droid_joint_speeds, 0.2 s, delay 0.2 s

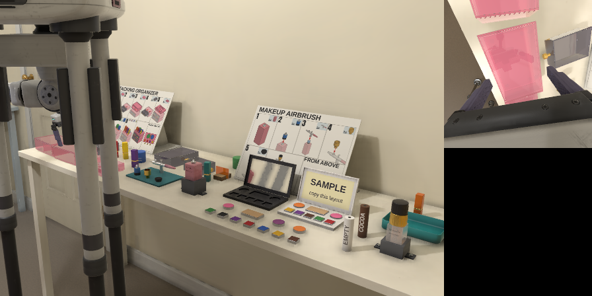R joints -71 87 94 108 93 76 96, 728 101 900, 14 -15 -98, 70 -68 20, 110. Torso joints 684. Base. Camera -1151 -380 1364, 96 -8 -27, -8 -100 1

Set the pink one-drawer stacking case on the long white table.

[0.00, -0.09, 0.09, -0.02, 0.13, -0.12, 0.01, 0.00, -0.001, 0.000, 0.000, 0.00]
